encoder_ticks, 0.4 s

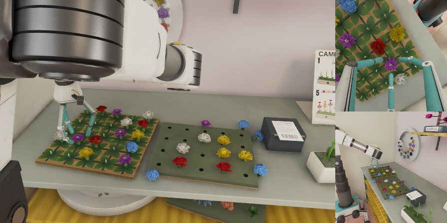R joints 62 21 -89 109 62 -91 -21, 460 43 58, 0 0 -100, -33 94 0, 56, tips 0 -35 199, 29 17 199, -30 17 199. Torso joints 410. Base. Camera -250 -329 604, 85 7 -52, 9 -100 1
2756,2283,1039,3291,2749,1018,1810,56,0,-35,199,29,17,199,-30,17,199,410,0,0,2048

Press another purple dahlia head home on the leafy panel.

2784,2228,1049,3210,2839,954,1786,25,0,-17,199,15,8,199,-15,9,199,410,0,0,2048
